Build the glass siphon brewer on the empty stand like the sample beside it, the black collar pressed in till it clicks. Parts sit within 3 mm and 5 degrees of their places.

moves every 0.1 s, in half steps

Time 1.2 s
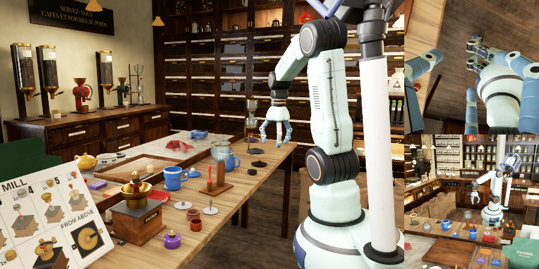C512 R579574542501600500584499446076t500448646i537522647m463522647e588479463

R416538437501432503500t500509500i496497500m504497500
R415540436501430503500t500512500i497498500m503498500
R416540437499432502500t500501500
R415540439499432502500t500510498i483490495m517491495
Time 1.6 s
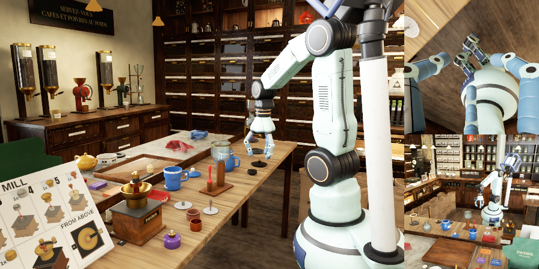C512 R561583529501600500600499496064t500456646i533519647m467519647e591479459

R415540439498432503500t500505500i499499500m501500500
R415538439498432503500i503502501
R415540439499432502500m493504502
R413540438499432502500
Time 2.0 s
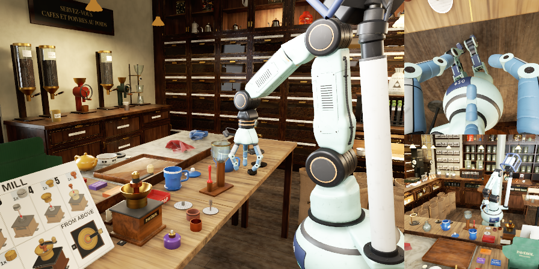C512 R543591515501600500589499545058t500462646i532518647m468518647e592479462

R413540438499432502500
R413540438499430502500
R415540436498430503500
R413540438498432503500
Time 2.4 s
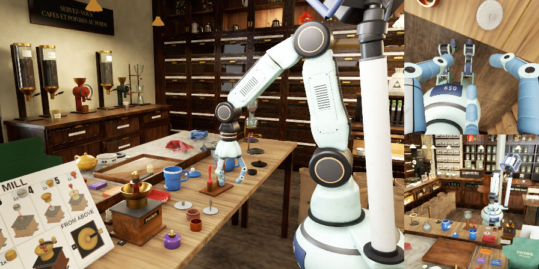C512 R525600502501600500554499584059t500462647i532519647m468519647e584480469

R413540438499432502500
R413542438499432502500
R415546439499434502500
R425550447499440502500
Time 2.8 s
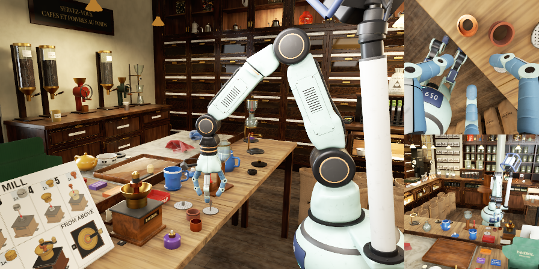C512 R507609489501600501507499600059t500462647i532519647m468519647e569485472

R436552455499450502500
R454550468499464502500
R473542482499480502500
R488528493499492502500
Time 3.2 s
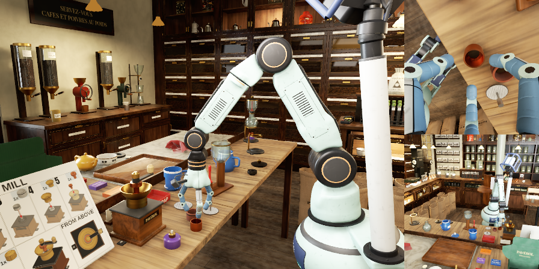C512 R499619483500600500484500599059t500462647i532519647m468519647e556491472

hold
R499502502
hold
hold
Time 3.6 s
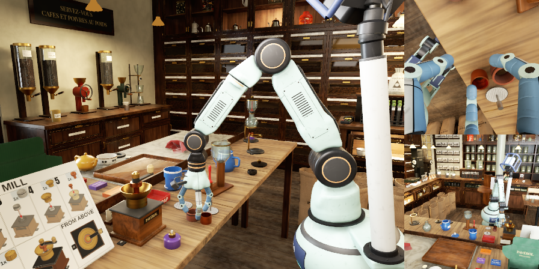C512 R498620483500600500484500599059t500462647i532519647m468519647e555491472

R502500504500510500500
R507500508500524500500
R512500516500544500500
R516500523500560500500
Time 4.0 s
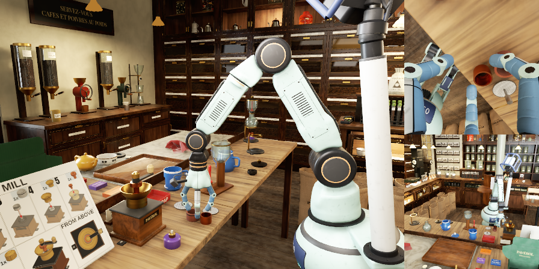C512 R500620485500600500508500600059t500462647i532519647m468519647e556491473

R517500526498570499500
R519500527498574499500
R518500529500574500500
R518500529500574500500
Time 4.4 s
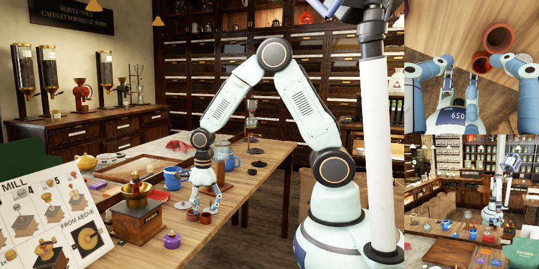C512 R504620491500600500559500581059t500462647i532519647m468519647e558490475

R516500523500568500500
R516500521500558500500
R512500516500544500500
R506500513501532498500
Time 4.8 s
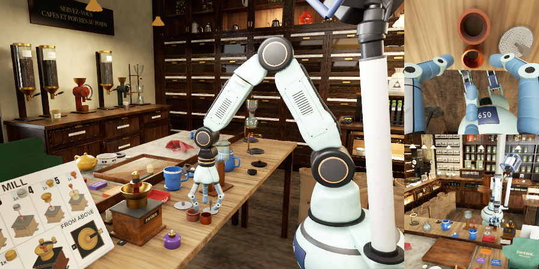C512 R507620495500600500586500551059t500462647i532519647m468519647e559490476

R503502506501518498500
hold
R500500500
hold
hold
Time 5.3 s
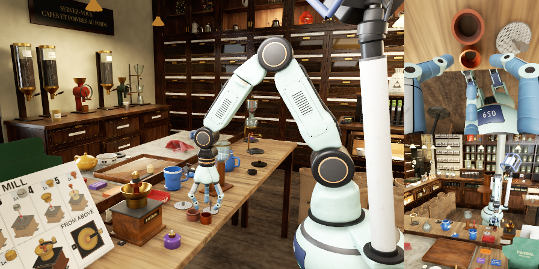C512 R507620496500600500588500547059t500462647i532519647m468519647e559490476

R501510498
R500528496
R500540496
R501546498
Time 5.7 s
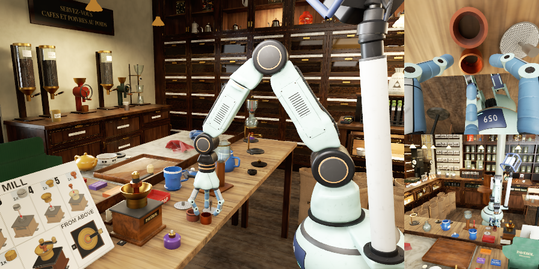C512 R507626495501600500588500547059t500462647i532519647m468519647e555492477

R500540500
R500530500
R500518500
hold
